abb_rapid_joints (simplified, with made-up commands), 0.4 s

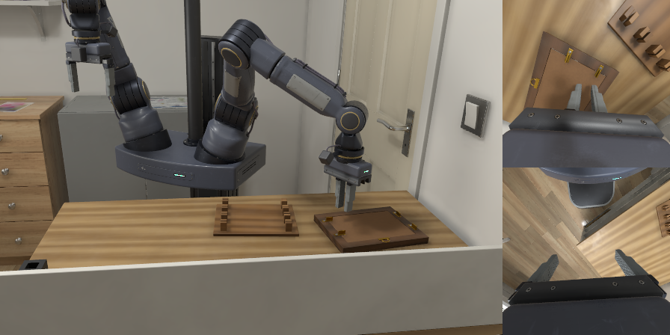R joints -28 13 9 92 -18 88 40, 369 -78 309, 0 0 -100, 0 100 0, 110. L joints 10 43 -79 92 44 61 56, 270 598 67, 0 0 -100, -49 -87 0, 18. Torso joints 523. Base. Camera 1299 786 547, -86 -37 -35, -40 92 2
T_ROB_R: MoveAbsJ [-28.3,13.5,9.0,91.8,-17.9,87.6,40.1], v10, fine, tool0;
T_ROB_R: g_MoveTo 110.0;
T_ROB_L: MoveAbsJ [10.1,43.4,-79.4,91.9,44.5,61.0,56.3], v10, fine, tool0;
T_ROB_L: g_MoveTo 17.8;
Set_torso [522.8];
Set_base [0.0,0.0,0.0];

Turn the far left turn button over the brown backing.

T_ROB_R: MoveAbsJ [-28.4,13.5,9.0,91.8,-17.9,87.6,40.1], v10, fine, tool0;
T_ROB_L: MoveAbsJ [28.2,50.0,-79.7,72.5,52.5,73.5,81.5], v300, fine, tool0;
